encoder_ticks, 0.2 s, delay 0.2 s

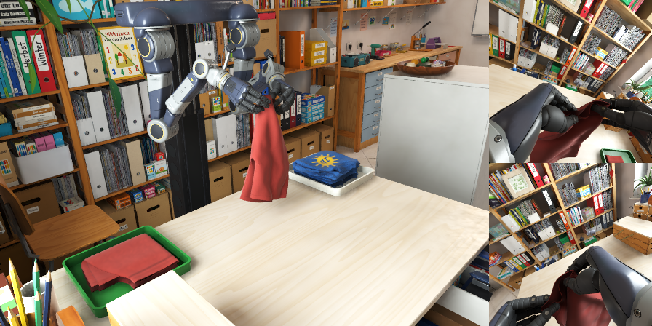R joints -10 2 -16 133 -13 -70 79, 474 -50 435, 50 68 -54, 81 -59 0, 0, tips 14 40 125, 20 53 126, 6 53 128, -13 48 122, -28 49 110. L joints 5 -4 -16 126 28 -58 47, 456 9 407, 21 -87 -45, -97 -23 0, 0, tips 15 -38 125, 22 -52 126, 2 -47 126, -13 -47 122, -27 -49 110. Torso joints 732. Base. Camera 1309 -902 717, -69 62 -38, 68 73 -5
1938,2068,1868,3562,1900,1246,2951,0,14,40,125,20,53,126,6,53,128,-13,48,122,-28,49,110,2102,1999,1869,3484,2363,1389,2580,0,15,-38,125,22,-52,126,2,-47,126,-13,-47,122,-27,-49,110,732,0,0,2048

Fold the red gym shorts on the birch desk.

1991,2070,1909,3565,2071,1255,2812,0,19,74,108,20,33,117,5,38,120,-13,47,122,-28,49,110,2112,2057,1878,3483,2387,1301,2562,0,19,-72,108,19,-31,117,5,-38,121,-13,-47,122,-27,-49,110,732,0,0,2048
